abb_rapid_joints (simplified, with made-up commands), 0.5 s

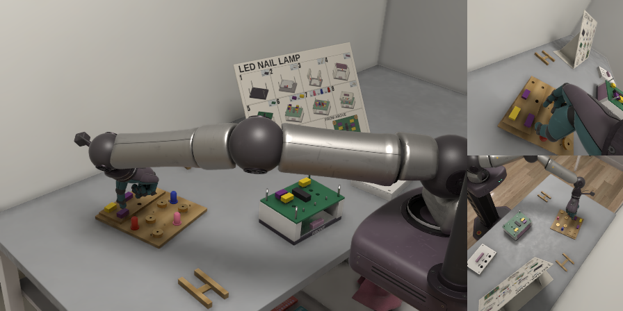R joints -48 84 -49 37 11 71 114, 690 265 66, 20 3 -98, 21 -98 2, 22, tips 15 21 124, 15 72 125, 6 44 74, -10 40 66, -21 39 60. Torso joints 702. Base. Camera -356 961 891, 62 -61 -49, -69 -73 3
MoveAbsJ [-47.7,83.8,-48.9,37.3,10.6,71.2,114.3], v10, fine, tool0;
g_MoveTo 22.2;
Set_thumb [15.3,20.9,124.1];
Set_index [15.2,72.4,125.1];
Set_middle [6.1,43.7,73.9];
Set_ring [-9.8,40.0,66.2];
Set_little [-21.4,38.7,59.6];
Set_torso [702.4];
Set_base [0.0,0.0,0.0];

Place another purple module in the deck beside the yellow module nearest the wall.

MoveAbsJ [-44.0,88.5,-48.5,26.5,10.6,74.7,115.6], v100, fine, tool0;
g_MoveTo 22.1;
Set_thumb [15.4,20.7,124.1];
Set_index [15.1,72.3,125.1];
Set_middle [6.1,43.8,74.1];
Set_ring [-9.8,40.1,65.9];
Set_little [-21.0,39.2,59.3];
Set_base [-0.1,-0.1,0.0];
